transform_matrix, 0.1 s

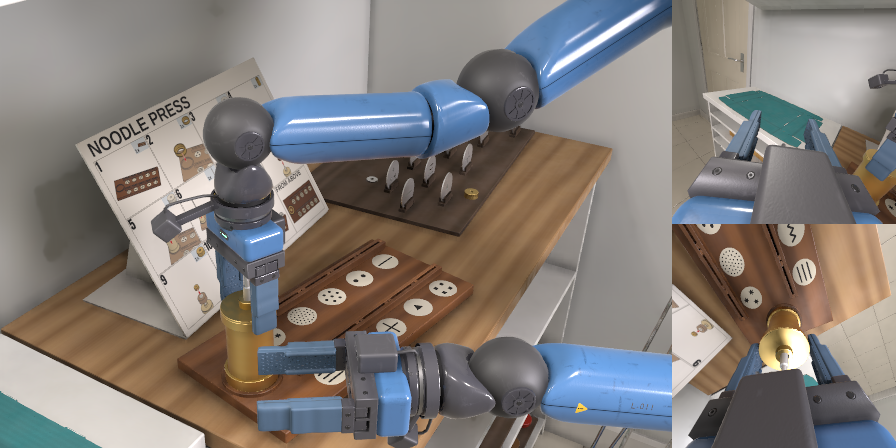R 614 142 131, 0 0 -100, -73 69 0, 66. L 532 336 192, 96 26 0, 26 -96 0, 63. Base. Camera 384 842 670, 15 -85 -50, -98 -18 1
right matrix: -0.686 -0.728 0.005 0.614 -0.728 0.686 0.001 0.142 -0.004 -0.002 -1.000 0.131; gripper: 0.066
left matrix: -0.004 0.263 0.965 0.532 -0.001 -0.965 0.263 0.336 1.000 0.000 0.004 0.192; gripper: 0.063
base: 0.000 0.000 0.000

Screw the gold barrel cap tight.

right matrix: -0.690 -0.724 0.006 0.614 -0.724 0.690 -0.002 0.142 -0.002 -0.005 -1.000 0.131; gripper: 0.081
left matrix: -0.003 0.263 0.965 0.533 -0.002 -0.965 0.262 0.336 1.000 -0.001 0.004 0.191
